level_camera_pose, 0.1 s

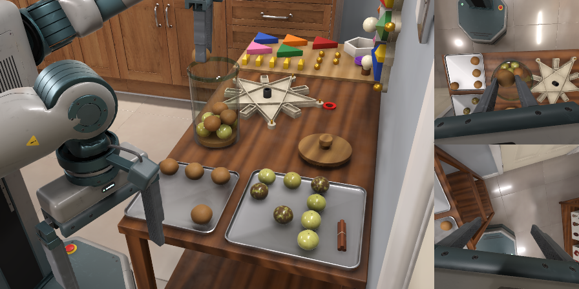R -160 469 402, 0 100 0, -67 0 -74, 128. L -50 388 952, -6 100 1, 23 1 97, 42. Base. Camera 636, -3 56 83, 100 5 0
R460617351500600500433500426128 L487597488494600501523501597042 B500500500

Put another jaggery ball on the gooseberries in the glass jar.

L487597492493600502525500597040
